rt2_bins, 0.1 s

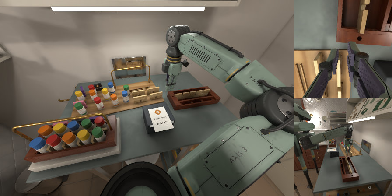R 663 -190 90, 0 0 -100, -99 -15 0, 16. Base. Head -8 43. Camera 238 -11 420, 72 -10 -68, -13 -99 0

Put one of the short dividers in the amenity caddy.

0 130 137 127 128 128 128 221 128 128 128 128 128
